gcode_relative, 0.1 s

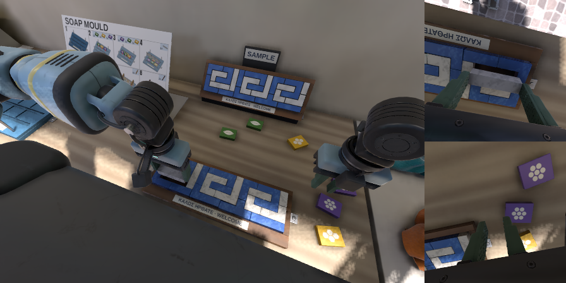R 422 -166 934, 0 0 -100, 1 -100 0, 25. L 325 199 933, 1 0 -100, 0 100 0, 78. Base. Head 21 53. Camera 170 27 1331, 56 21 -80, 36 -93 0

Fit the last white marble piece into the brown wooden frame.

T2 G91 G1 X-0.5 Y-0.7 Z-0.5 A0.0 B0.0 C0.0 S68.2
